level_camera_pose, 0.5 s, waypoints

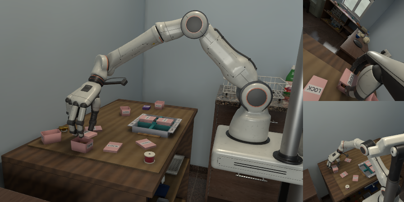R -252 361 905, -9 99 -7, -36 -10 -93, 55, tips 21 25 177, 34 102 178, 9 101 178, -14 58 86, -31 57 78. Base. Camera 459, 1 25 97, 100 -4 0
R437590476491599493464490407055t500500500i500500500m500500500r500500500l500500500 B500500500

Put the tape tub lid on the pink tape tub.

R437590477490599493464490407041t500506500i500498500m500498499l501500500
